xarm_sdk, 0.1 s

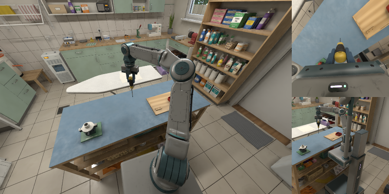R 614 46 289, -1 4 -100, -51 -86 -2, 31. Base. Head -18 44. Camera 2 125 709, 68 -22 -70, -30 -95 0
arm.set_servo_cartesian([613.6, 46.1, 288.8, -178.6, 1.8, -30.8])
arm.set_gripper_position(240)
base.move(0.0, 0.0, 0.0)
head.move(-17.6, 44.1)

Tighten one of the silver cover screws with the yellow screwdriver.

arm.set_servo_cartesian([599.5, 98.5, 289.2, -178.6, 1.8, -18.3])
arm.set_gripper_position(167)
